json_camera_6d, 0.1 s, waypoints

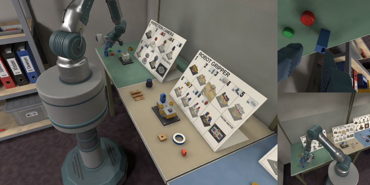R -252 -342 1415, -53 41 75, -51 55 -66, 35. Base. Camera 706, 0 -77 -63
{"arm": {"position": [-0.252, -0.342, 1.415], "rotation": [0.679, 0.730, 0.081, -0.512, 0.549, -0.660], "gripper": 0.035}, "base": [0.000, 0.000, 0.000]}

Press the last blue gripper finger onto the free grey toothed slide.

{"arm": {"position": [-0.252, -0.330, 1.420], "rotation": [0.672, 0.737, 0.072, -0.525, 0.542, -0.656], "gripper": 0.035}, "base": [0.000, -0.001, 0.000]}
